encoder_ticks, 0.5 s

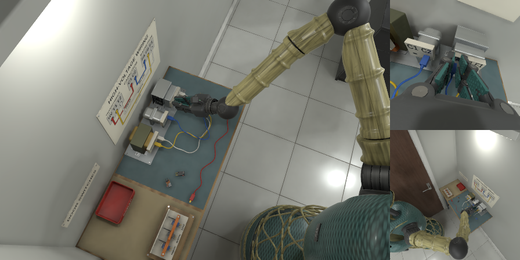R joints 134 40 19 119 15 43 127, 822 -316 78, 86 -2 -51, -3 -100 -1, 13. Torso joints 582. Camera 594 211 1229, 10 -36 -93, -94 -35 3
3576,2508,2264,3407,2220,2534,3489,13,582

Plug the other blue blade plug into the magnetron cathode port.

3571,2516,2269,3412,2203,2549,3492,28,582
